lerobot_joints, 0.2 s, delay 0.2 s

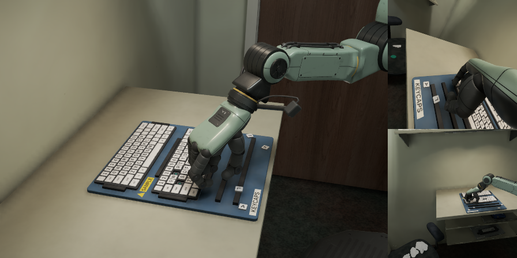R joints -67 15 84 1 -62 -2, 297 568 31, 0 0 -100, 36 93 0, 11, tips 22 35 128, 23 78 131, 8 52 90, -13 49 80. Torso joints 728. Base. Camera -91 1157 537, 53 -70 -47, -80 -61 0
{"j1.pos": -66.9, "j2.pos": 15.2, "j3.pos": 84.2, "j4.pos": 1.0, "j5.pos": -62.5, "j6.pos": -2.0, "grip.pos": 9, "thumb_x.pos": 22.1, "thumb_y.pos": 35.2, "thumb_z.pos": 128.5, "index_x.pos": 23.2, "index_y.pos": 77.6, "index_z.pos": 130.8, "middle_x.pos": 8.3, "middle_y.pos": 52.4, "middle_z.pos": 89.5, "ring_x.pos": -13.3, "ring_y.pos": 48.7, "ring_z.pos": 79.6, "t1.pos": 727.8, "forward.pos": 0.0, "left.pos": 0.0, "turn_left.pos": 0.0}

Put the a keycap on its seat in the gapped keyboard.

{"j1.pos": -78.5, "j2.pos": 14.2, "j3.pos": 85.2, "j4.pos": -20.2, "j5.pos": -68.1, "j6.pos": 34.0, "grip.pos": 9, "thumb_x.pos": 22.1, "thumb_y.pos": 34.9, "thumb_z.pos": 128.5, "index_x.pos": 22.9, "index_y.pos": 77.7, "index_z.pos": 130.7, "middle_x.pos": 8.2, "middle_y.pos": 52.6, "middle_z.pos": 89.2, "ring_x.pos": -13.3, "ring_y.pos": 48.7, "ring_z.pos": 79.8, "t1.pos": 727.8, "forward.pos": -0.1, "left.pos": 0.0, "turn_left.pos": 0.0}
